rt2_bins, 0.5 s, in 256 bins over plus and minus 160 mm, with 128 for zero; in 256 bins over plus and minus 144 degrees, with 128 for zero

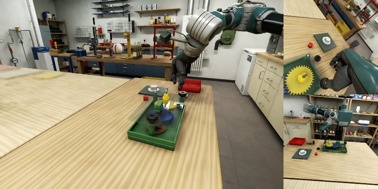R 463 -227 117, 2 1 -100, 50 -87 0, 26, tips 15 18 124, 15 75 125, 6 44 74, -10 40 66, -21 39 60. Base. Camera 383 331 290, 35 -86 -37, -93 -38 -1

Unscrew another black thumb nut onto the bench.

0 109 140 128 128 128 100 186 128 128 128 128 128 128 128 128 128 128 128 128 128 128 128 128 128 128
